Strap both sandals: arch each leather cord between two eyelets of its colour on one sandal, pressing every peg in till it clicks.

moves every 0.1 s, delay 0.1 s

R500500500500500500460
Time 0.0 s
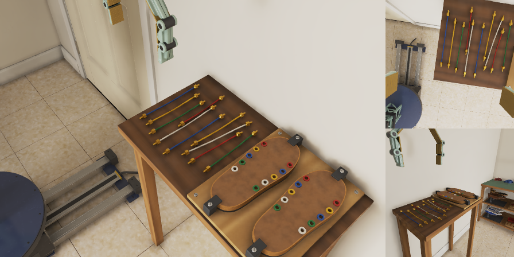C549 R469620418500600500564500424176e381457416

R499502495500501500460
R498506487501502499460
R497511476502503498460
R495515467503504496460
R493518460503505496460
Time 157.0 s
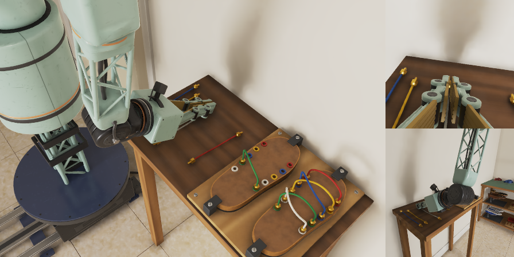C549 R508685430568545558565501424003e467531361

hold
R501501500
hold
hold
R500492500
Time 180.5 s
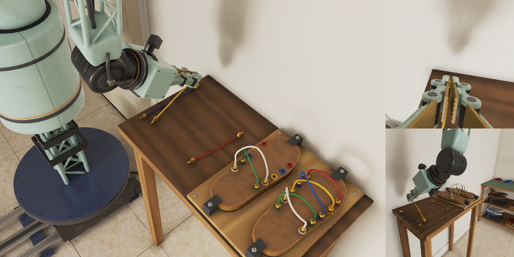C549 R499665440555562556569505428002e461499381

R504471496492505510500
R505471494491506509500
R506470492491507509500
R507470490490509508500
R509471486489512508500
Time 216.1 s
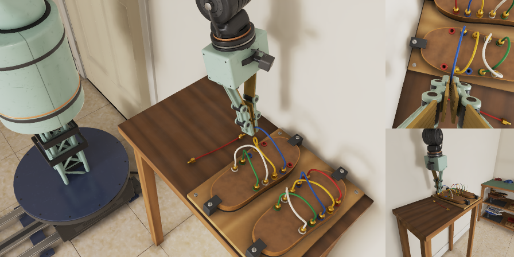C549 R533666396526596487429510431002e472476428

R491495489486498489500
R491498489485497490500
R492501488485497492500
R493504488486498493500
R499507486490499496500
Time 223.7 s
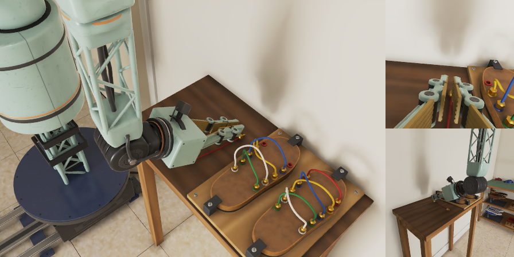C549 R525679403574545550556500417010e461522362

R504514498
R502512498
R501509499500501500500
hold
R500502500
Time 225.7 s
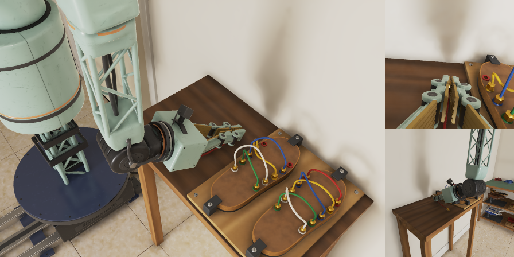C549 R526680402575546548554500416002e463525362

R500463499498506510500
R501468500497509514500
R502473500497510516500
R502474500497511516500
R501473499496513515500
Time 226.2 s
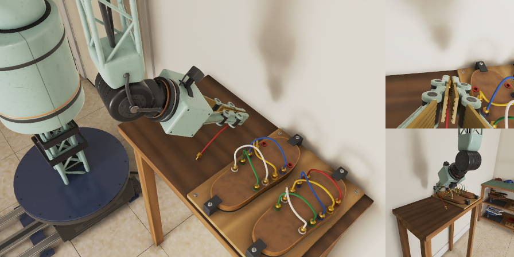C549 R526664402570562536541506409002e458497380

R501471500495514513500
R501470500494515512500
R502470499494516511500
R504470500494517510500
R505470499494518509500
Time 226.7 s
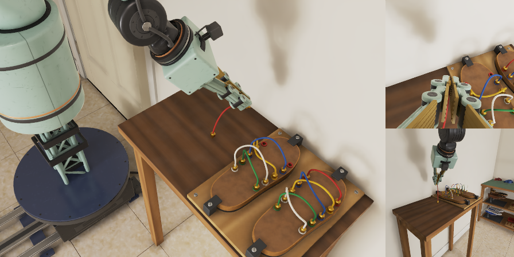C549 R527649401562578513515505401002e452471408

R507471499495518508500
R509473499496519507500
R513476499497519506500
R517480499498519506500
R522485498500519505500
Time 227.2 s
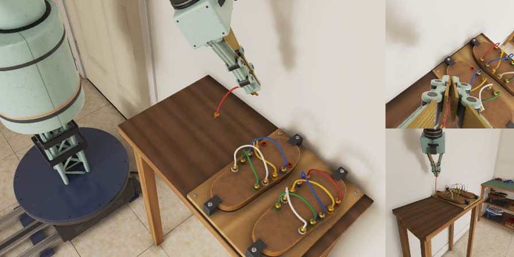C549 R531635401552585490482499402002e446457433

R525491498502518505500
R524498497504518505500
R521503497505517505500
R518507495505517504500
R515511494505517504500
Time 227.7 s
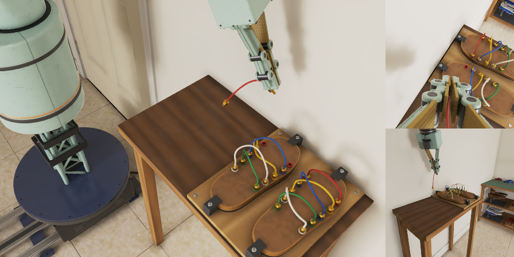C549 R541633400539590481454501411002e451457442

R511513493505518505500
R509516494505518505500
R507517494506517505500
R505519495507516505500
R503518495508516505500
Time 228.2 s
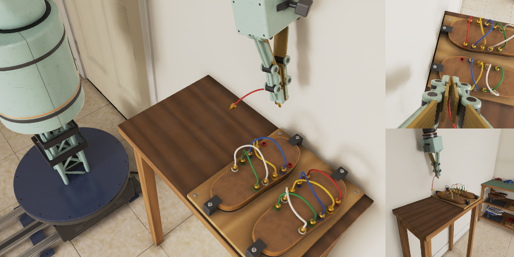C549 R547642397523596481427504432002e463464440

R503518495509516505500
R503516495510516504500
R503516494510516504500
R503516492511515505500
R505518490512514506500
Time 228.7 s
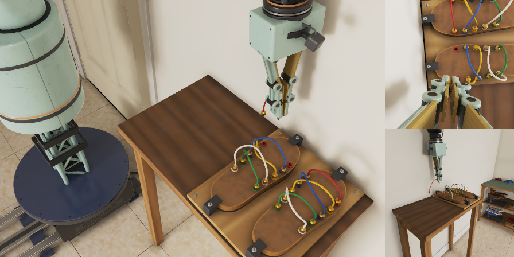C549 R549649395511599491411506455002e472474433

R508521486514510507500
R510523481515507508500
R512522476517504508500
R512519474518501507500
R511516475517500506500
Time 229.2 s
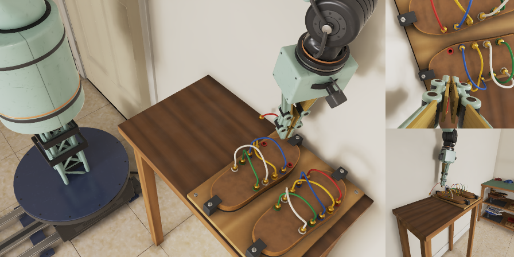C549 R553660386495598518404500472002e483492416

R510514478516499505500
R509514479513499503500
R508514479509499502500
R507513483505500500500
R506512487
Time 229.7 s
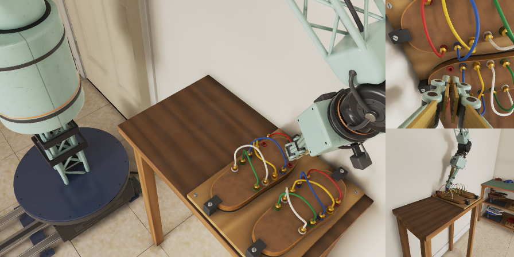C549 R558667375487591539405499470002e491519396

R503508493
R501503497
hold
hold
hold
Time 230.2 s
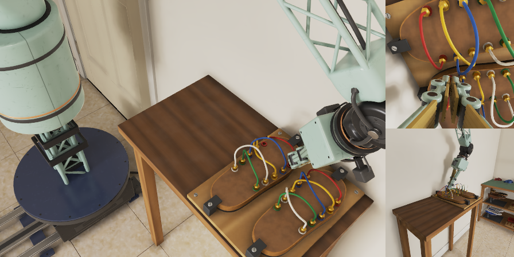C549 R559670372488591541404500470002e492524393

hold
R501502500
R500504500
R500505499
R500505499
R500506500
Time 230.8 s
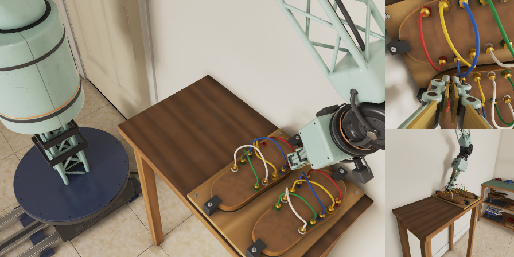C549 R559671372488591540404500470002e492524393

R500506501
R500506500
R500507500
R500510501
R499511502
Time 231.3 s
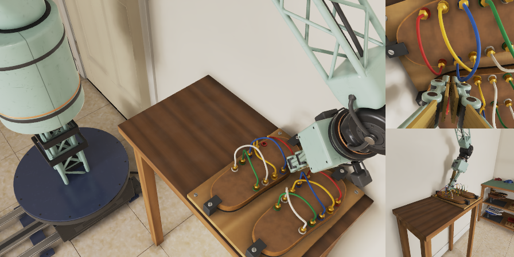C549 R559673371488591540404500470002e493526392

R499514503
R499515504
hold
R499512503
hold
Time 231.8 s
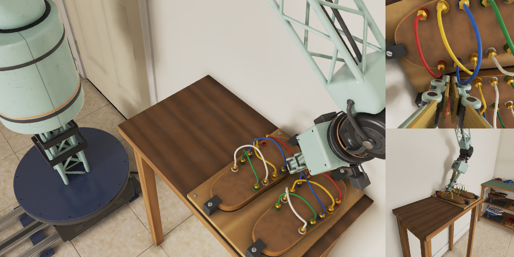C549 R559675372488590541404500470002e493527392

hold
R499506501
R500500500
R500498500
R500497501
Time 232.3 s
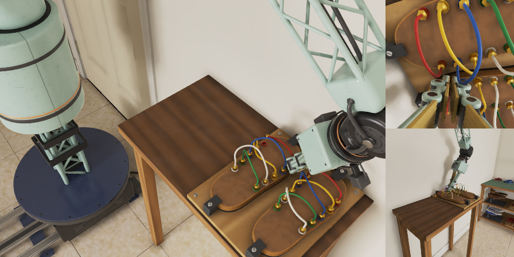C549 R559675372488591541404500470002e493527392

hold
hold
hold
R500500499
R500502499500501501510
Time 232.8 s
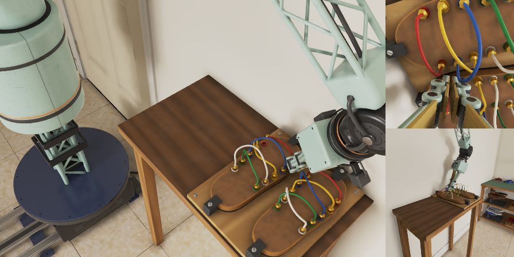C549 R559674372488591540404500470002e493526393

R500502500501501501507
R500501500
hold
R500499500
R501492498
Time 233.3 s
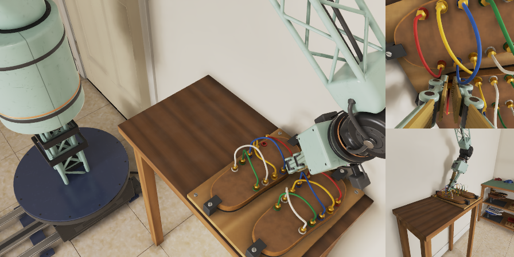C549 R559675372487590541404500471009e493527392

R501482496499499499514
R499470500498499499500
R497462508497499499500
R495456516496498499500
R492456522495498499500
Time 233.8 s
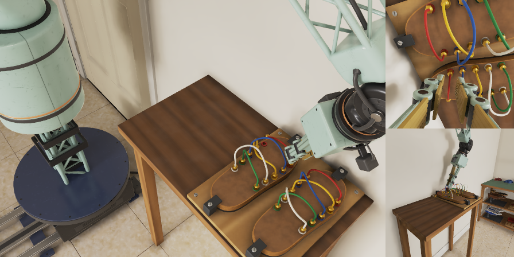C549 R559662373489592538405501470023e490518395

R487473532494497499500
R485495540493497499500
R486518539494497499500
R488529532496498500500
R491532523498498500500
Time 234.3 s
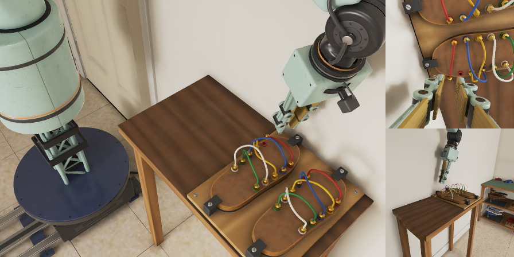C549 R552657390491596527406500466023e485497411

R494528519498499500500
R495520513
R497516508500500500500
R499509503
hold
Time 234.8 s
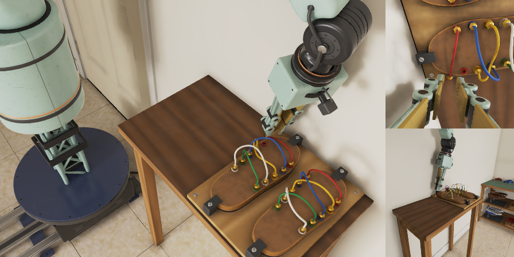C549 R550669397490596525406500465023e488499415

hold
hold
R499506503501500500500
R497513506503501501487
R497518508504502502500
R497517507504502501500
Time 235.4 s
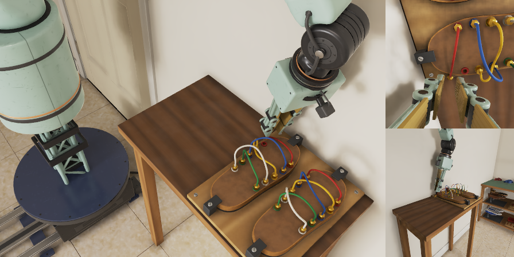C549 R549671399490596526406500465023e490501414

R498514505
R499510502
R500506501500500500500
hold
hold
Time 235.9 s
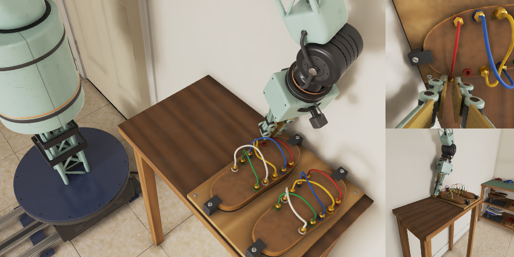C549 R549678401489595530406500467010e492506412

R500499500500500500490
hold
R500500500
hold
hold
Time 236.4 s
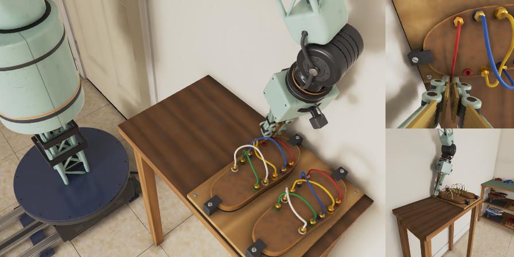C549 R549678401489595530406500467003e492506412

hold
hold
hold
R500493498500500499500
R500486496500500497500
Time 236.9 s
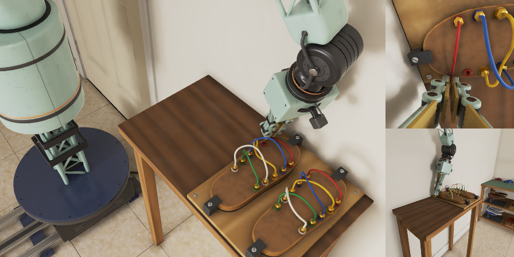C549 R549678401489595530406500467002e492506412

R499483496498500493500
R498488498497499489500
R496491499495499485500
R496490499494498483500
R495489500492498484500
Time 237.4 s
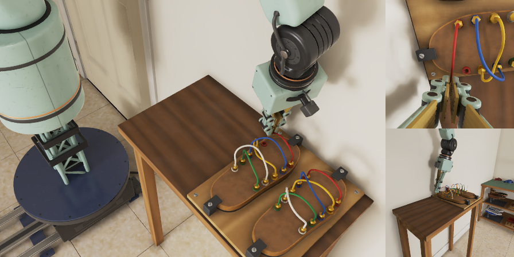C549 R548672400506597525407514465002e484496413

R495490500489497485500
R495492499487497488500
R495493498485496490500
R495495498483495494500
R495496497482495497500
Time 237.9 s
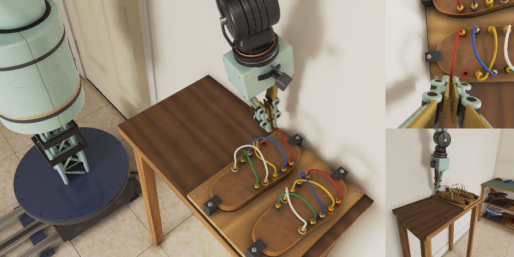C549 R545667399528596505415527455002e475482420

R495498497482495500500
R495501498482494501500
R496503498482494502500
R494505498484495503500
R497502497486496503500
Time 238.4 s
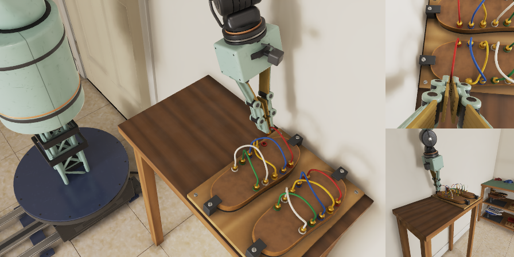C549 R544665397529593479421512440002e476478432

R496505499489497503500
R498508499493498503500
R500511499
hold
R501502499
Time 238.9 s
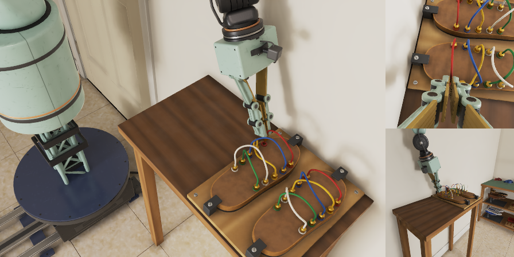C549 R541670396526591468423500437002e482481437

hold
hold
hold
hold
hold
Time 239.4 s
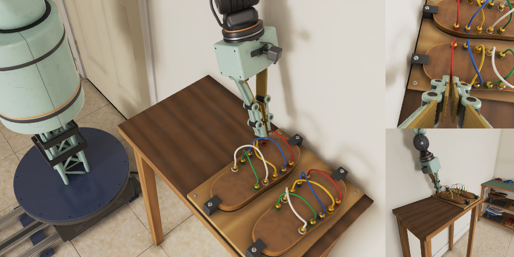C549 R542669396526591468423500437002e482481437

R500503501
R500505501
R500507500
R499506500
R500505500
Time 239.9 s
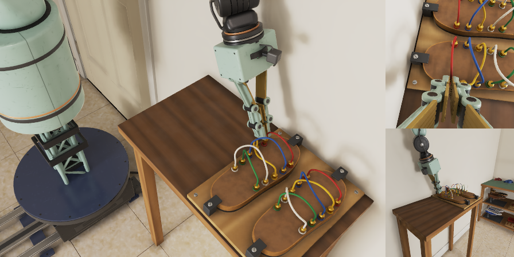C549 R542671396526591468423500437002e483483437

R500504500
R500504500
hold
hold
R499503501
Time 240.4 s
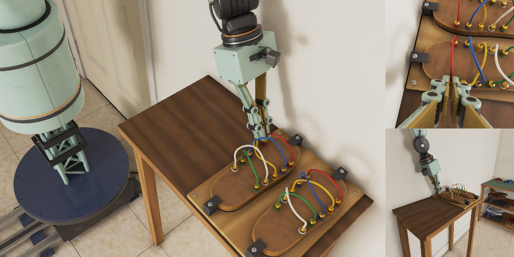C549 R542672396526591468423500437002e484484436

R499504501
R499506501
R500508500
R500509500
R500511500
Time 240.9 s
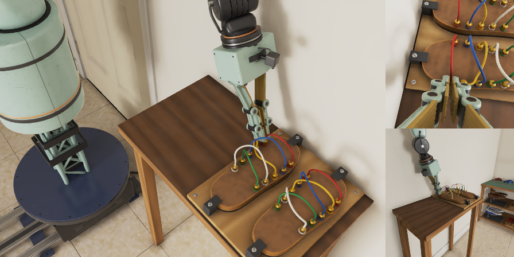C549 R542673396526591468423500437002e485484436

R500514499
R501515499
R501513499
hold
hold
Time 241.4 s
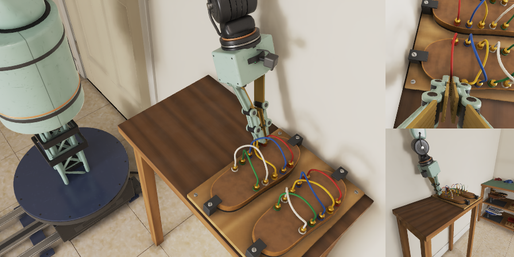C549 R541675396527590467423500437002e486486436

R500506499
R500500500
R500497500
R500498500
R500499500
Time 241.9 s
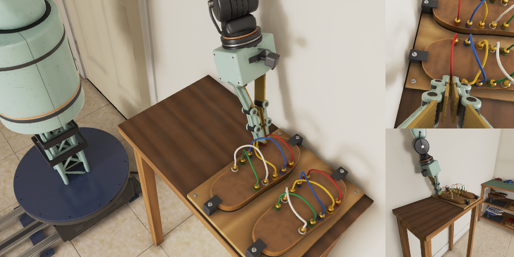C549 R541674396526591468423500437002e485485436

hold
hold
hold
hold
hold
R500499500
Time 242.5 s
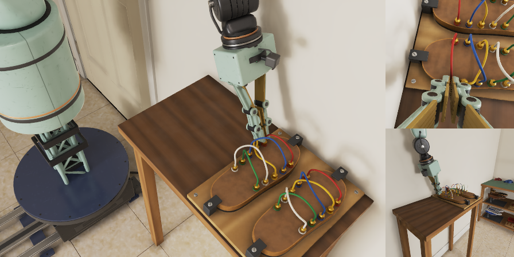C549 R541674396526591469423500437002e485484436

hold
R500499500
hold
hold
R500501500
R500502500500500500510
R500502500500500500507
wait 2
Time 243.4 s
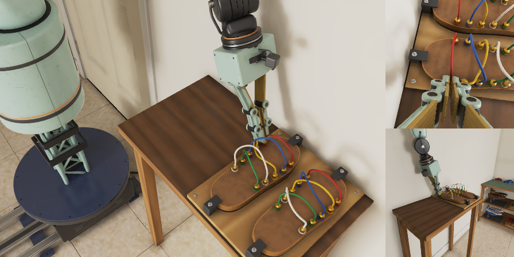C549 R541674396526591469423500437002e485485436

hold
hold
hold
hold
R500499500
R498492502
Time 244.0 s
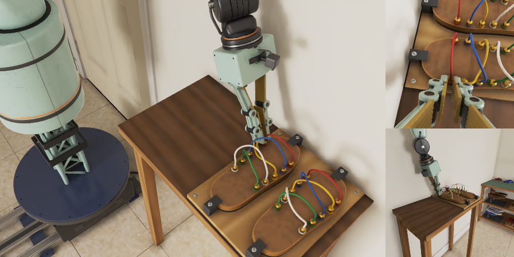C549 R541674396526591469423500437009e485485436

R497484503
R497477501504501498500
R499477496509503497500
R500479493514504496500
R502481494518504497500
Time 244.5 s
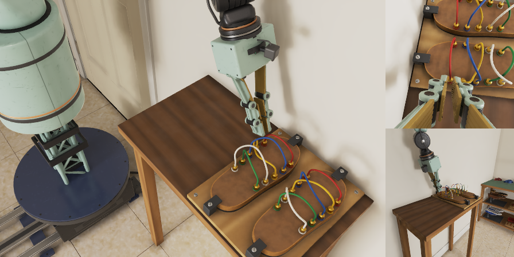C549 R541666396528592472421505438009e478478435

R502483492520504498500
R502482491520504500500
R503479490520502503500
R504477489519501507500
R504478486516500511500
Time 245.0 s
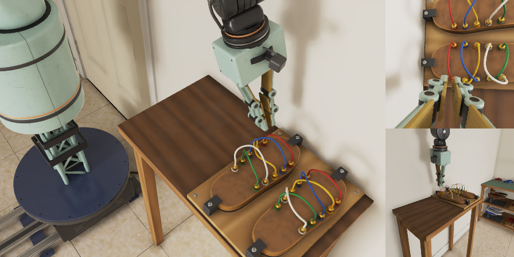C549 R541658393529596497418523448009e466474423

R504481485513499515500
R505486485510499517500
R505491484508499518500
R506496484506499519500
R506500484506499519500
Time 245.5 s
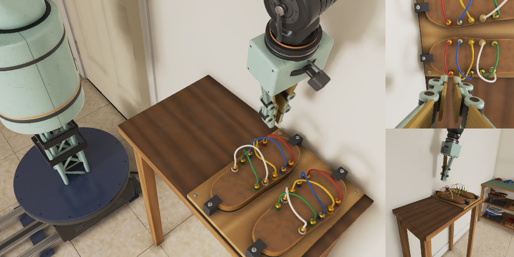C549 R543647386504598521413514453009e470482414

R506505484506499519500
R506508483505499519500
R506511483505499519500
R506513485505500519500
R505514487505500518500
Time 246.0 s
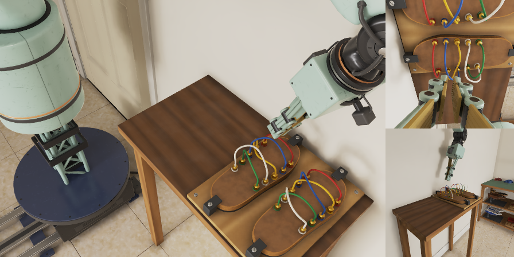C549 R547649377472591531413490452010e487506404

R505515489504500516500
R502517490503500513500
R499521491502501509500
R495520496501500505500
R493516501500500502500
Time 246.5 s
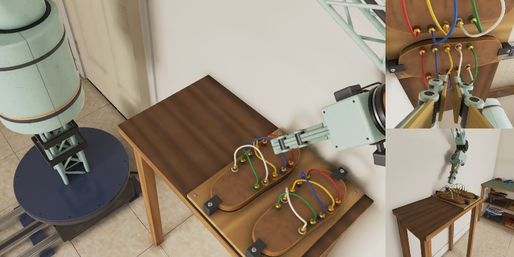C549 R548656371451579537417472451009e500535397

R495508503
hold
hold
hold
R500504502
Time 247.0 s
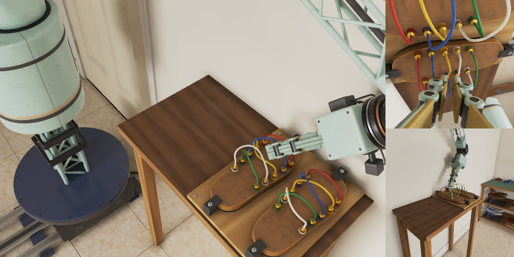C549 R546660371450578537418471451009e501537396

R499507504
R499509505
R499508505
R498507505
R497507504
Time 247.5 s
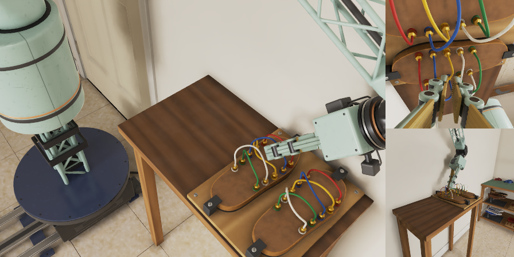C549 R546663373450578537418471451009e502538397

R495506502
R495505501
R494504502
R495505502
R495505502
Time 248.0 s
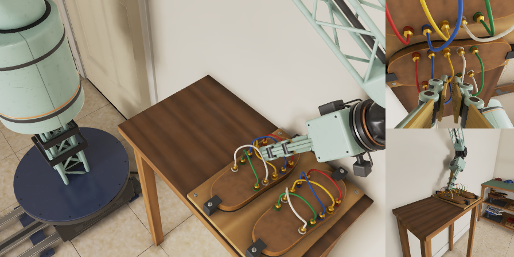C549 R543666375450578537418471451009e501537397

R495505501
R496504501
R497503501
R498502501
hold
